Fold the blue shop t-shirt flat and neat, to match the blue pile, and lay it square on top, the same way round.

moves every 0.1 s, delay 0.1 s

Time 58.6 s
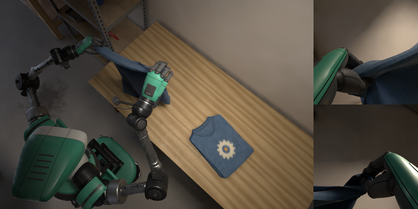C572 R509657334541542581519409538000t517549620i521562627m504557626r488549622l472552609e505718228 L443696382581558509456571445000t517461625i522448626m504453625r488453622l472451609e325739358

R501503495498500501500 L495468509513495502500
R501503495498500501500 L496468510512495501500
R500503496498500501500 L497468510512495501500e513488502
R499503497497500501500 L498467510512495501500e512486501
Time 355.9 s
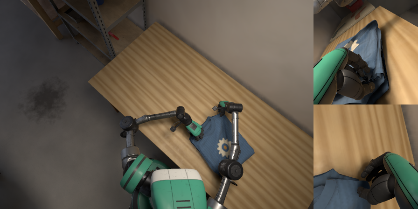C572 R612803332506594466500534594020t515529624i521565625m504564625r487565622l472567609e601759243 L565803292518596479425527561023t516471625i520433625m504435624r488435621l472433610e462789307

hold
Li500501500m500501500
Rt500498500i500501500m500502500r500501500l500502500 Lt500501500i501499500m500500501r500499500l500499500
R499499502503501500500 L497499502502501501500i501499500
R498498504505501500500t500497500i500502500m500502500r500503500l500503500 L494498505504501503500t500503500i500497500m500498501r500497500l500497500
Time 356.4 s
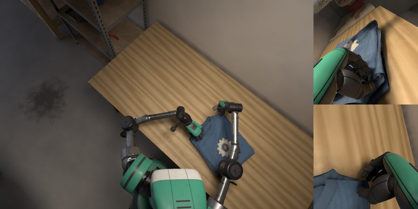C572 R612803332506594466500534594021t515529624i521565625m504565625r487565622l472567609e600759243 L565803292518596479425527561022t515471625i521433626m504434625r488435621l472433610e462789307

R498495505508500501500t500497500i500504500m500503500r500504500l500503500 L493496507506500505500t500504500i500497500m500496500r500496500l500496500
R498490505511499502500i500503500r500503500 L493492507508500507500t500502500i500498500m500497500r500498500l500498500
R501481499513498503500t500498500i500502500m500502500r500502500l500502500 L496483502508499507500t500502500m501497500r500498500l500498500
R504472492513496503500t500498500i500501500m500502500r500501500 L501474497507498506500t500502500m500499500r500498500l500498500
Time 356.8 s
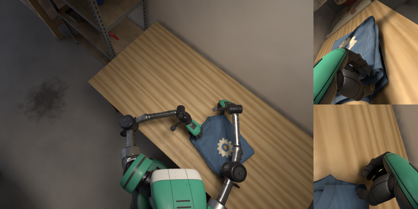C572 R611801335505597476500524597027t515526624i521568625m504568625r487569622l472571609e607761240 L562801294511598487424517563029t515474625i521430626m504431626r488431621l472429610e462786308

R508470486511495503500r500501500 L505470492506498505500
R509472483509494503500t500498500i500502500m500502500r500502500l500502500e526498475 L507471489505498504500t500502500i500499500m500499500r500498500l500498500e517481508
R512476481505494502500 L508475486503498503500
R514479479503495501500t501497500i500503500m500502500r500502500l500503500 L510479485501498502500t500502500r500499500l500498500
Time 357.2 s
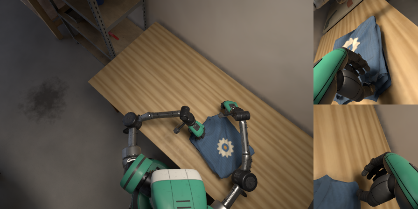C572 R614790331502600492493508599031t514524624i521570625m504570625r487570622l472572609e619762229 L563790292504600496422506562032t515476625i521430626m504429626r488429621l472427610e468779311

R516481476501495501500r500502500 L513482482500498501500t500502500i500499500m500499500r500498500
R518483474501495501500i500502500m500502500r500502500l501502500 L516483479501498501500i500499500
R520484472501495501500t500498500m500502500r500502500 L517484476t500502500i500498500m500498500r500498500l500498500
R522486470501495501500t500497500i500502500m500503500r500502500l500502500 L518485474501499500500
